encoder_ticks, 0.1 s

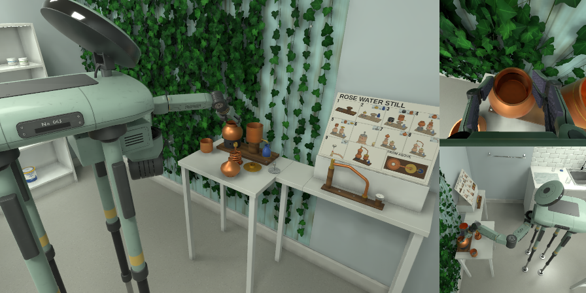R joints -74 102 92 92 115 57 -57, 869 329 168, 64 32 -69, 45 -89 1, 72. Torso joints 592. Base. Camera -50 -824 724, 52 73 -44, 81 -59 -2
1208,3211,3092,3097,3353,2701,1400,72,592,0,0,2048

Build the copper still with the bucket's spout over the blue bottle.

1209,3212,3095,3099,3358,2702,1397,84,592,0,0,2048
